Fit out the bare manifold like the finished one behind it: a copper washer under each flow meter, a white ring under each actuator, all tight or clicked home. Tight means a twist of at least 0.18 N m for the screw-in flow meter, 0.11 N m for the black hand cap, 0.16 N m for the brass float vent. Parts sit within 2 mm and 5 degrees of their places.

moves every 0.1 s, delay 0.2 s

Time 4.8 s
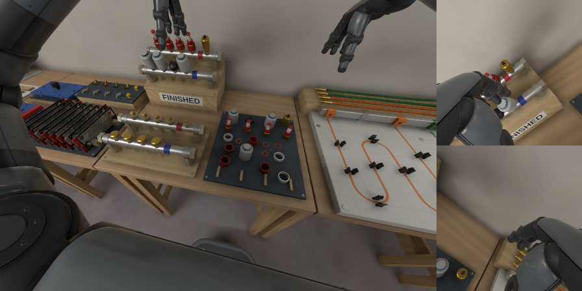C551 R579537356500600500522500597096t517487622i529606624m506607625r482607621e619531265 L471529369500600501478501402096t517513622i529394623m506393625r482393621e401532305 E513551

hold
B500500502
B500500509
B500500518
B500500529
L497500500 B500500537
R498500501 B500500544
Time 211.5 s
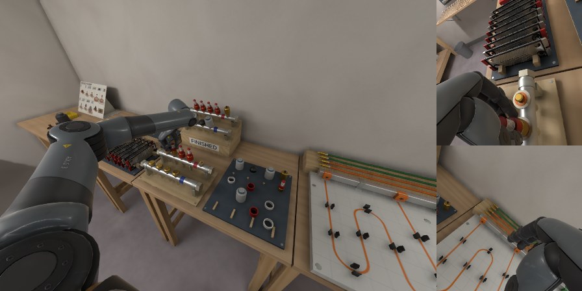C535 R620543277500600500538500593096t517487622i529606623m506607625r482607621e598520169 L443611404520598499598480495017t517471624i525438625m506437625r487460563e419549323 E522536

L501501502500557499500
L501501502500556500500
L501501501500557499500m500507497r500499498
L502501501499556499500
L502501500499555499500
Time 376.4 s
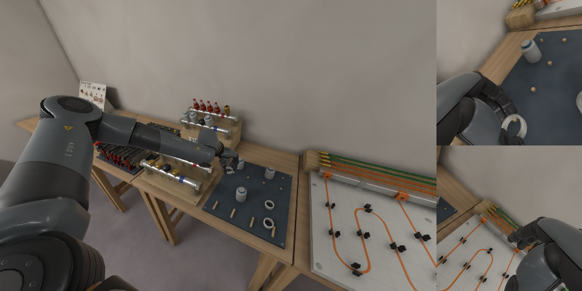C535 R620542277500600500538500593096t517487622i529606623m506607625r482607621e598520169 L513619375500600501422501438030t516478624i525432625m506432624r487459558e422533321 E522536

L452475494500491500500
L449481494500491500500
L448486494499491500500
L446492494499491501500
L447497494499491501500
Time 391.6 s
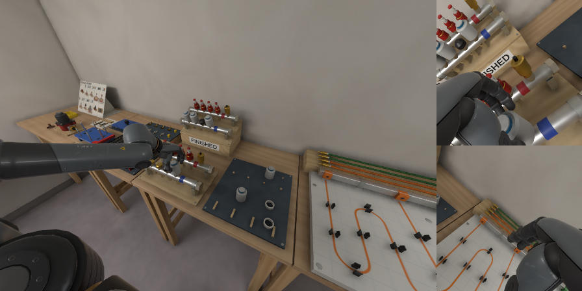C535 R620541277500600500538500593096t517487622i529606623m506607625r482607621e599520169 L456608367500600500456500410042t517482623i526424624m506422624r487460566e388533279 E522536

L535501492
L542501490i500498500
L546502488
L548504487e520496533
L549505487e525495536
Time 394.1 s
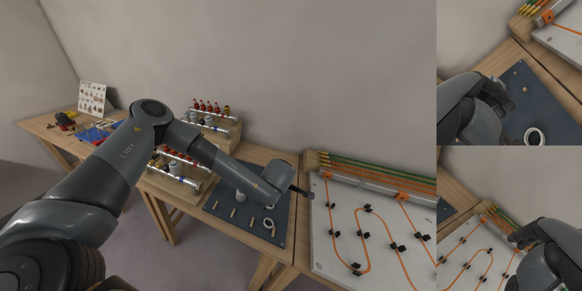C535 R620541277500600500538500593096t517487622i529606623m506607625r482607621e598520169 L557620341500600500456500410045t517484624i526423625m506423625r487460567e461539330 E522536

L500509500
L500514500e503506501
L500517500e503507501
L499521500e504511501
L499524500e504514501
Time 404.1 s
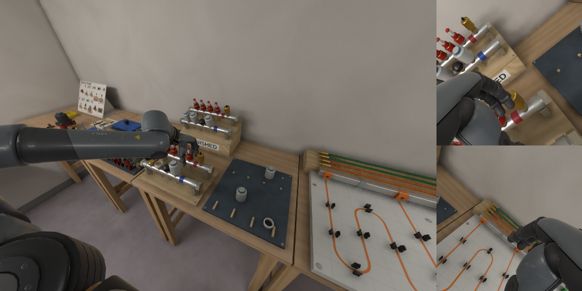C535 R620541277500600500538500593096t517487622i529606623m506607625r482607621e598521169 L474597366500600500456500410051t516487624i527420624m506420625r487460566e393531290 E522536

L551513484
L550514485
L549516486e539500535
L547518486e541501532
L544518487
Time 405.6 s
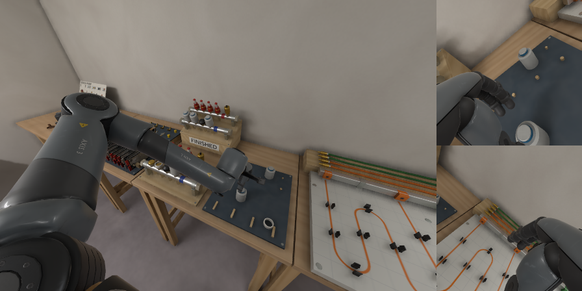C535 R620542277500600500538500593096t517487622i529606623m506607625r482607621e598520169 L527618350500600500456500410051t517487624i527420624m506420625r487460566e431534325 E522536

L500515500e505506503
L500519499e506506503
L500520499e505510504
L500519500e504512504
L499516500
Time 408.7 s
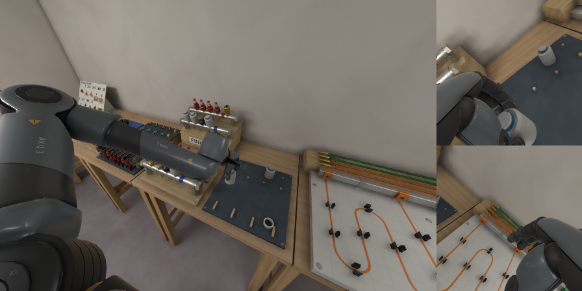C535 R620541277500600500538500593096t517487622i529606623m506607625r482607621e598521169 L512605355501600500456500410036t517479624i526426625m506426625r487459557e415528315 E522536

L453479514
L452482515
L451485515
L449487515
L449490515
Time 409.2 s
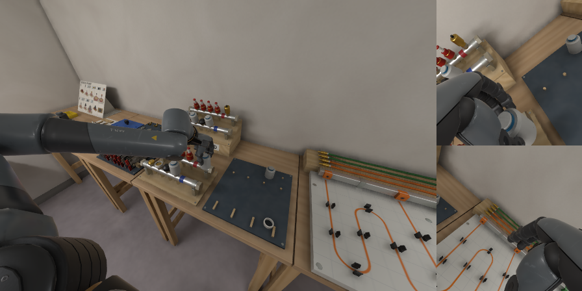C535 R620541277500600500538500593096t517487622i529606623m506607625r482607621e599521169 L486593363501600500456500410036t517479624i526426625m506426625r487458557e396529295 E522536

L449494516
L450496516
L449500516
L449506514e494508486
L453513513500500501500
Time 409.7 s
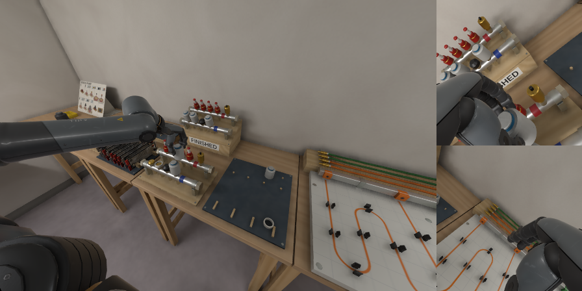C535 R620541277500600500538500593096t517487622i529606623m506607625r482607621e599521169 L457588371501600500456500410036t517479624i526426625m506426625r487458557e388532280 E522536

L459519512
L469525509
L482524506
L491521503
L497515501
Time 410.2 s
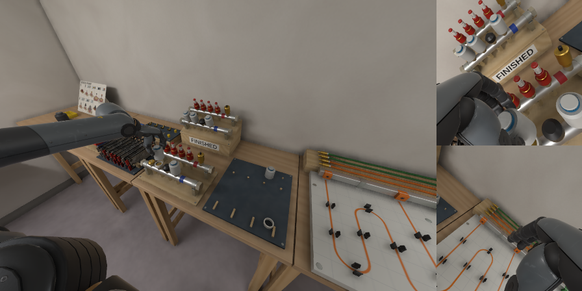C535 R620541277500600500538500593096t517487622i529606623m506607625r482607621e599521169 L434596378500600500456500410036t517479624i526426625m506426625r487458557e387535275 E522536

L499508500
hold
L500500499
hold
hold
hold
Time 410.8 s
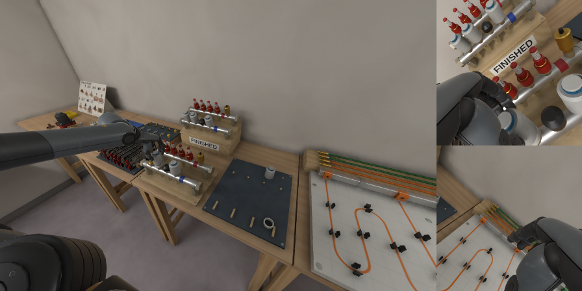C535 R620541277500600500538500593096t517487622i529606623m506607625r482607621e598520169 L431604379500600500456500410036t517479624i526426625m506426625r487458557e387534277 E522536

L500503499t503466489i499517496m500517494r500499501
L501507498t506451476i498526492m500526489
L501509498t507448474i498528491m500527488r500499500
L500509499t508448473i498529490m500529487
L500509499i498530490
L500509500
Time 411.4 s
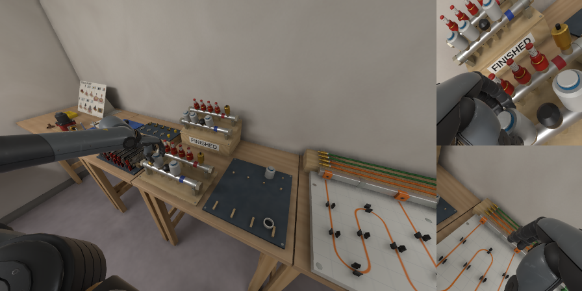C535 R620541277500600500538500593096t517487622i529606623m506607625r482607621e598520169 L431607378500600500456500410034t515477623i526426625m506426625r486457557e387534277 E522536

L500513500t509448472
L499517500
L499521500
L499524500
L498524500
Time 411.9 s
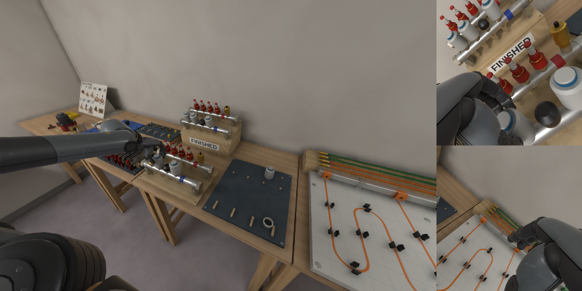C535 R620542277500600501538500593096t517487622i529606623m506607625r482607621e598521171 L431609380500600502456502410034t514477623i526427624m506427624r486457557e387534280 E522536

R499500506 L499524501
hold
hold
hold
L499515500
L499507500
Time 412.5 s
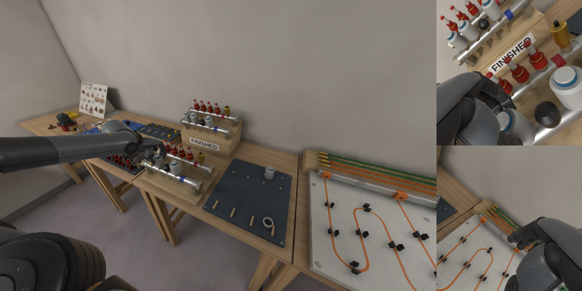C535 R620541277500600501538499593096t517487622i529606623m506607625r482607621e598521171 L432609380500600503456502410034t514478623i526428624m506428623r486457557e387534281 E522536

L499503500
R499500503 L499500500
L499499499
L500499500
R500500500 L500499500
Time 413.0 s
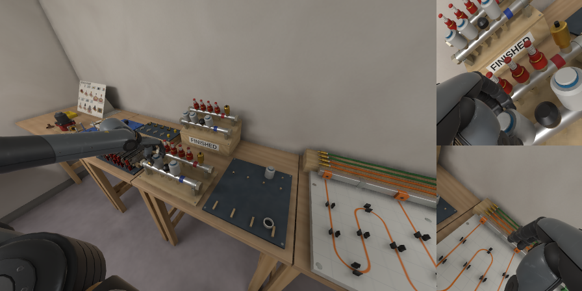C535 R620541277500600500538500593096t517487622i529606623m506607625r482607621e598521169 L431608378500600500456500410034t514479623i526428624m506428624r486457557e387534277 E522536

R500500500 L499499499
hold
R500500500 Lt507457482i498521494m500521492
L500500500t502484497i499507499m500508498
Lt500501500i500499500m500500501
Lt500501500i500499500m500499500
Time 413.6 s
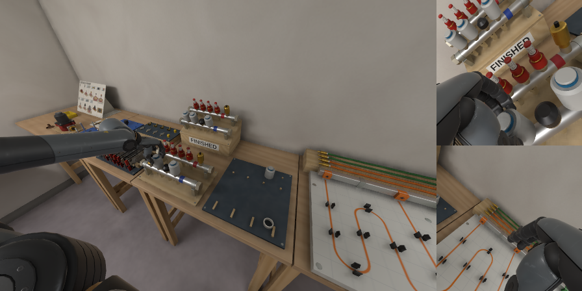C536 R620541277500600500538500593096t517487622i529606623m506607625r482607621e599520169 L431608378500600501456501410035t514479623i526428624m506427624r486457557e387534277 E522536

L500500500t500501500i500499500m500499500
R500500499 Lt500501500i500499500m500498500
Lt500505500i500495500m500495500r500501501
L500500500t502508500i501491500m500491500r500501505
Lt502505500m500494500r500503507
L501499500t502500500i500499500m500501500r500502507
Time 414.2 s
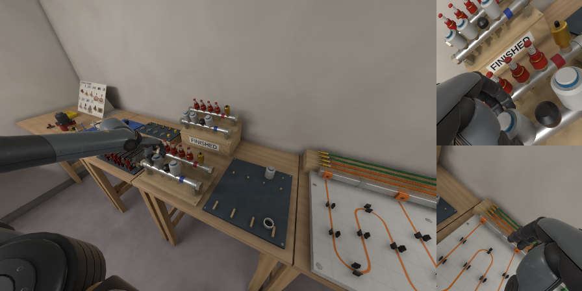C535 R620541277500600500538500593096t517487622i529606623m506607625r482607621e598520169 L431608378500600500456500410042t514483624i526424624m506423625r486457557e387534278 E522536

L501493500t501497500i500504500m500504500r500501505
L502487501i499505500m500504500
L510483501
L520481502
L533483503t500499500
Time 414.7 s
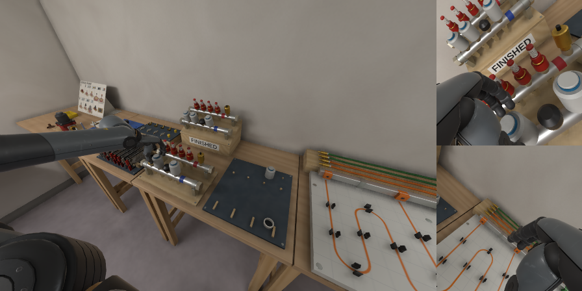C535 R620541277500600500538500593096t517487622i529606623m506607625r482607621e599520169 L432605379500600500456500410048t516485624i526421625m506421625r487460566e387534277 E522536

L543487503
L549492501
L552495499
L553498495
L553500493e515493525
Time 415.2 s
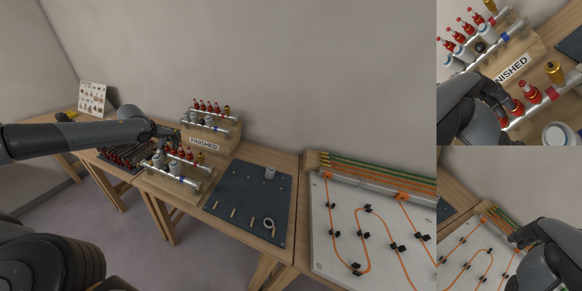C535 R620541277500600500538500593096t517487622i529606623m506607625r482607621e598520169 L451597380499600500456500410046t516484624i526422625m506422625r487460566e390532285 E522536

L552502490e518491525
L553503488e520491526
L551505485e521493525
L550506482
L549507480
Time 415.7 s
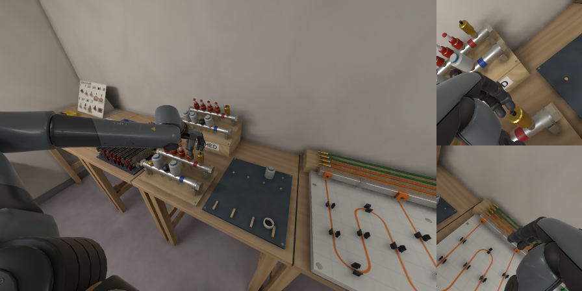C535 R620541277500600500538500593096t517487622i529606623m506607625r482607621e598520169 L480597375499600500456500410046t517484624i526422625m506422625r487460566e399528299 E522536

L548508478
L547509476
L545509473e531498522
L544510471e533498521
L543510470e535500520
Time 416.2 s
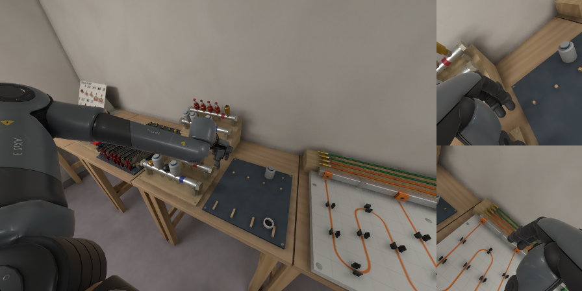C535 R620541277500600500538500593096t517487622i529606623m506607625r482607621e598520169 L507601364499600500456500410046t516484624i526422625m506422625r487460566e414526313 E522536

L541511468e537502518
L539512465e538503516
L537513464e539506515
L535514462e541507513
L531515463e540507509
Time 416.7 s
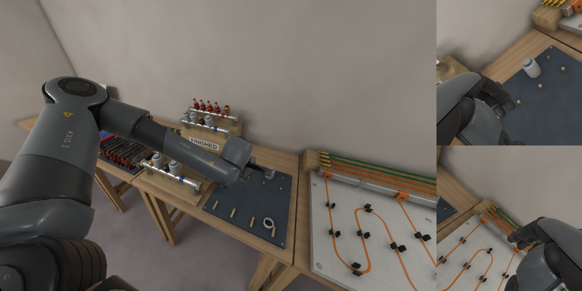C535 R620541277500600500538500593096t517487622i529606623m506607625r482607621e598520169 L530607346500600500456500410046t516484624i526422625m506422625r487460566e434526324 E522536

L528515464e540509506
L522514469e533509504
L516513474
L510513482
L505511490
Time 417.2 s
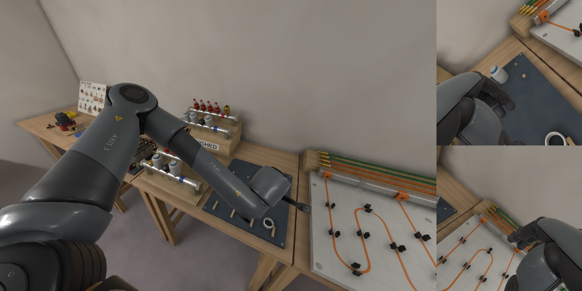C535 R620541277500600500538500593096t517487622i529606623m506607625r482607621e598520169 L547616327500600500456500410046t516484624i526422625m506422625r487460566e455531329 E522536

L501506496
hold
L500500500
hold
L500500500
L500504500
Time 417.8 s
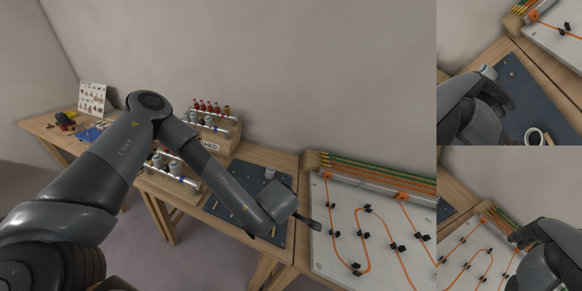C535 R620541277500600500538500593096t517487622i529606623m506607625r482607621e598520169 L550620321500600500456500410046t516484624i526422625m506422625r487460566e461534329 E522536

L500508500
L499513500
L499518500
L500522500e508512501
L500524500e508513501
